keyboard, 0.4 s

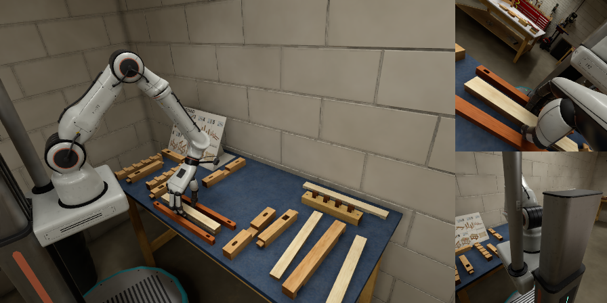R -249 766 934, 0 100 -2, -67 -1 -74, 35, tips 21 40 176, 33 96 178, 9 95 178, -14 61 79, -31 60 72. Base. Camera 804, -5 47 88, 100 10 0

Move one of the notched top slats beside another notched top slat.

> z14 thumb 0 -9 0 index 1 4 0 middle 0 4 0 ring 0 -6 8 little 0 -3 8
